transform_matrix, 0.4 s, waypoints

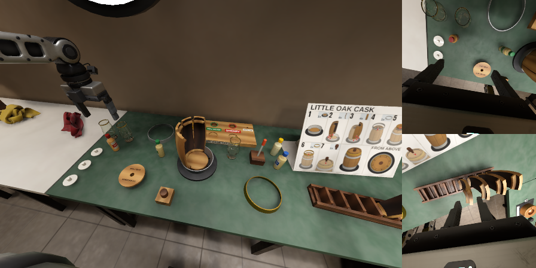R 380 -586 253, -2 -21 -98, -10 -97 21, 36. L 470 451 253, 0 0 -100, 0 -100 0, 110. Base. Camera 121 13 547, 72 12 -69, 16 -99 0
right matrix: 0.994 -0.105 -0.021 0.380 -0.107 -0.971 -0.212 -0.586 0.002 0.213 -0.977 0.253; gripper: 0.036
left matrix: 1.000 0.001 0.000 0.470 0.001 -1.000 0.000 0.451 0.000 0.000 -1.000 0.253; gripper: 0.110
base: 0.000 0.000 0.000

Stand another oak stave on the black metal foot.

right matrix: 0.994 -0.104 -0.020 0.380 -0.106 -0.972 -0.211 -0.590 0.003 0.212 -0.977 0.229
left matrix: 1.000 0.001 0.000 0.470 0.001 -1.000 0.000 0.450 0.000 0.000 -1.000 0.253
